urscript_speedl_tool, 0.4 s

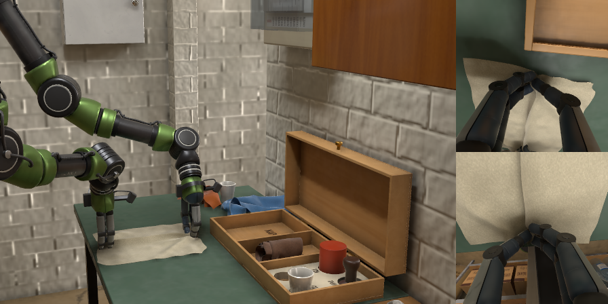R -315 568 1435, 1 100 -2, 35 -2 -94, 0, tips 0 -8 145, 12 3 146, -12 2 147. L -96 568 1515, -1 100 2, 35 2 -94, 0, tips 0 8 145, 12 -3 147, -12 -3 147. Base. Camera 586, 0 23 97, 100 0 0

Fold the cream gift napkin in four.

speedl(in_tool([0.000, -0.002, -0.067, 0.03, -0.02, 0.00]), a=5) # right
rq_move(255) # right
set_thumb([0.000, 0.000, 0.000]) # right
set_index([0.000, 0.000, 0.000]) # right
set_middle([0.000, 0.000, 0.000]) # right
speedl(in_tool([0.005, -0.005, -0.066, -0.02, -0.01, -0.02]), a=5) # left
rq_move(255) # left
set_thumb([0.000, 0.000, 0.000]) # left
set_index([0.000, 0.000, 0.000]) # left
set_middle([0.000, 0.000, 0.000]) # left
set_base([0.000, 0.000, 0.000])
